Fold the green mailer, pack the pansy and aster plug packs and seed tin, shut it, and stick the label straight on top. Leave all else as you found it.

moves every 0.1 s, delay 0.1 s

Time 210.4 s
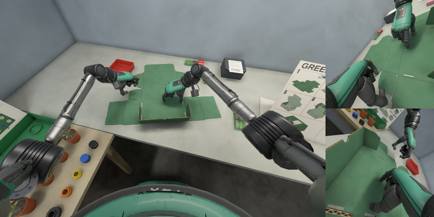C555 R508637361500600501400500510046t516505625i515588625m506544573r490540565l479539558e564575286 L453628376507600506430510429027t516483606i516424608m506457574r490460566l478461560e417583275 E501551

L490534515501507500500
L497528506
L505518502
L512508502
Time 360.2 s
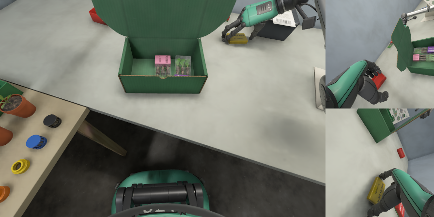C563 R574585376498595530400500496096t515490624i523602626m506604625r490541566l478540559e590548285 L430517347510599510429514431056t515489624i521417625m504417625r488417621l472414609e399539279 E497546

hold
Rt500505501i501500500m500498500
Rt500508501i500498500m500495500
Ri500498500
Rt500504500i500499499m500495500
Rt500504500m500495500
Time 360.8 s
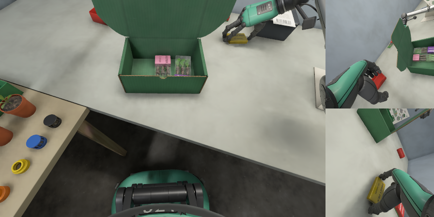C563 R574585376498595530400500496085t515498625i523597627m506599625r490541566l478540559e590548285 L430517347510599510429514431056t515489624i521417625m504417625r488417621l472414609e399539279 E497546

Rm500495500
Rt500504500i501508498m500495500
Rt500504500m500495500
Rt500504500m500495500
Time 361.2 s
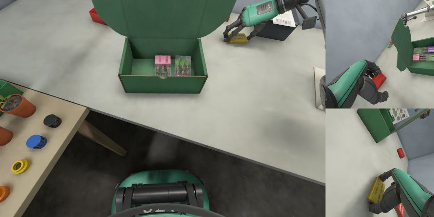C563 R574585376498595530400500496079t515502625i523600626m506593625r490541566l478540559e590548285 L430517347510599510429514431056t515489624i521417625m504417625r488417621l472414609e399539279 E497546

Rt500504500m500495500
Rt500502500i500499500m500499500
Rt500508500i500496501m500497499r500500499l501500499
Rt500513500i499494501m500494499r500500497l501500497
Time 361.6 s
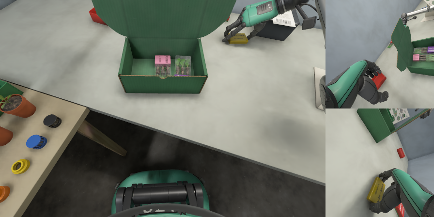C563 R574585376499595530400500496078t516504625i524601626m506591625r490541566l478540559e590548285 L430517347510599510429514431056t515489624i521417625m504417625r488417621l472414609e399539279 E497546

Rt500514500m500492499
Rt499514500m500489500r500500497
Ri501501500r500500497l500500498
Rm500489499l500500498
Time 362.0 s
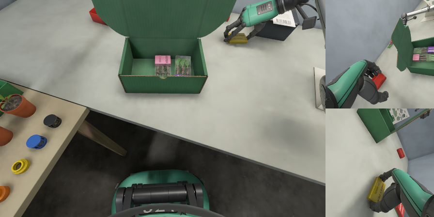C563 R574585376498595530400500496072t515506625i523596627m506591625r490540562l479540556e590548285 L430517347510599510429514431056t515489624i521417625m504417625r488417621l472414609e399539279 E497546

Rr500500497l500501498
hold
R500499500r500501497l500501498
R500495500
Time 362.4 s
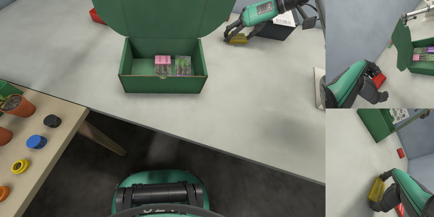C563 R574585376498595530400500496073t516507625i523597627m506592625r490541559l479541553e590548285 L430517347510599510429514431056t515489624i521417625m504417625r488417621l472414609e399539279 E497546

R499488499
R499477495500501499500t499511499i500498500m500489499r499501499l500501498
R499469490500503499500
R498470481500507500500
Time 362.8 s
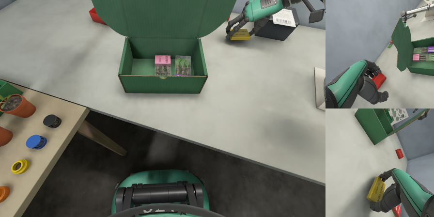C563 R574577375500595530400501498072t515507624i524595627m506592625r490542557l478542551e593547284 L430517347510599510429514431056t515489624i521417625m504417625r488417621l472414609e399539279 E497546

R495478472500512500500r500501499e529512470
R494486466500516501500t500513500i500498500m500488499
R493490465500517501500
R492492465500517501500
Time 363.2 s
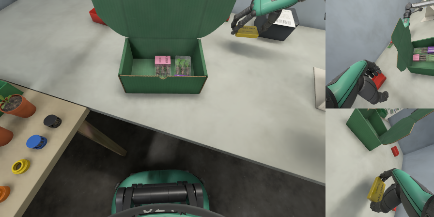C563 R572570363506595530402501518071t515507625i524594627m506592625r490543556l478542551e605552270 L430517348510599510429514431056t515489624i521417625m504417625r488417621l472414609e399539279 E497546

R492493468499516500500
R494496479499510501500
R498498492500504501500
hold
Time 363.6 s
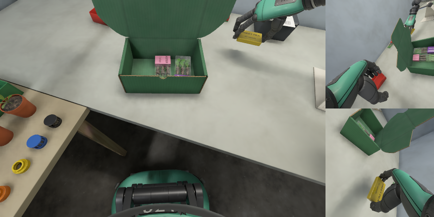C563 R570568354510595529406500533071t516507625i524594627m506592625r490543556l478542551e611552261 L430517348510599510429514431056t515489624i521417625m504417625r488417621l472414609e399539279 E497546

hold
R500499500
R500494499 L500495498
R500488499e498491500 L500488498e501488497
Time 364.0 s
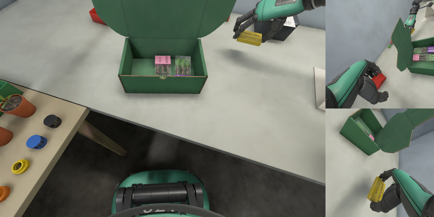C563 R570567354510595529406500533071t516507625i524594627m506592625r490543556l478542551e611552261 L430517347510599510429514431056t515489624i521417625m504417625r488417621l472414609e399539279 E497546

R500481499e496483499 L500481498e501479494
R500475499501500500500e494477498 L500474497501500500500e502472492
R500473498e494477499 L500473497e503471493
R500472499e494476499 L500472499e504470494
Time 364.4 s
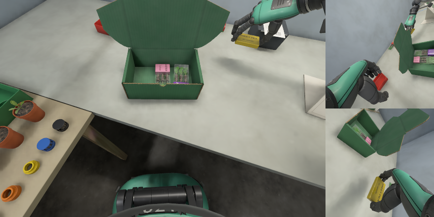C560 R570567358510595530406500533071t516507625i524594627m506592625r490543556l478542551e609554266 L430517351510599511429515431056t515489624i521417625m504417625r488417621l472414609e399538281 E497546

R501476500e494476499 L500477501e503472494
R500479501e495477498 L500479501e503474493
R500480500e495478498 L500481500e503476493
R500479500e495478497 L500480499e503476493
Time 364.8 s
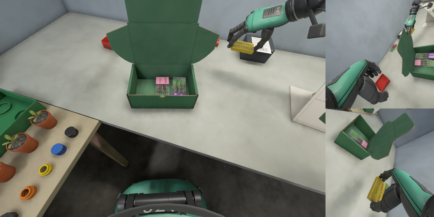C557 R570569363510595529406500533071t516507625i524594627m506592625r490543556l478542551e606556270 L430518356510599511429515431056t515489624i521417625m504417625r488417621l472414609e401538283 E497546

R500478500e495477497 L500479500e503475494
R500479500e496477497 L500479500e503475494
R500480500e496478498 L500480500e503476494
R500480500e495479498 L499480500e503476495
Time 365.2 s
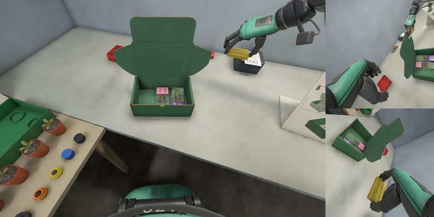C555 R570571368510595530406500533071t516507625i524594627m506592625r490543556l478542551e604557274 L430521360510599511429515431056t515489624i521417625m504417625r488417621l472414609e402539285 E497546

R500479500e495478498 L499480501e503476495
R501480500e496478498 L500480501e503476495
R500482500e496479498 L500482500e503478495
R500481500e495479499 L500481500e503478496
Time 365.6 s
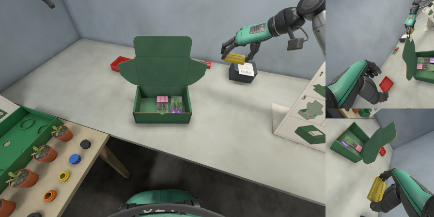C552 R569573372510595529406500533071t516507625i524594627m506592625r490543556l478542551e602558277 L429523364510599511429514431056t515489624i521417625m504417625r488417621l472414609e403539287 E497546

R500481500e495479499 L500481501e504477496
R500481500e495479498 L500482501e504477496
R500485500e495480498 L500485500e503480495
R500490500e496485498 L499490500500499500500e502486496
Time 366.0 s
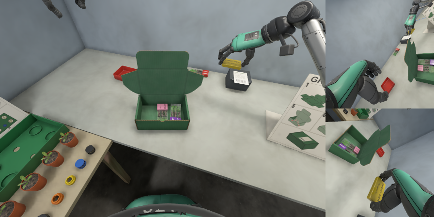C550 R569576375510595529406500533071t516507625i524594627m506592625r490543556l478542551e600560280 L429526368510599511429515431056t515489624i521417625m504417625r488417621l472414609e404540289 E497546

R500497500499501500500e497494500 L500497501499499500500
L500501501
R500500501500500500500
hold
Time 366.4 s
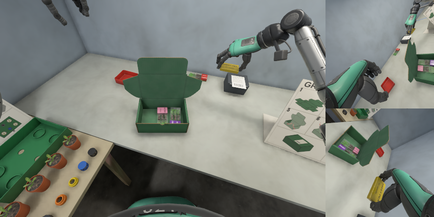C550 R569578376510595528406500533071t516507625i524594627m506592625r490543556l478542551e599560280 L429528369510599510430514430056t515489624i521417625m504417625r488417621l472414609e404541289 E497546

hold
Lt500501500
Lt500503501i501497501m500499500r500501500
Lt500510501i501491501m501493501r500515495l501507500
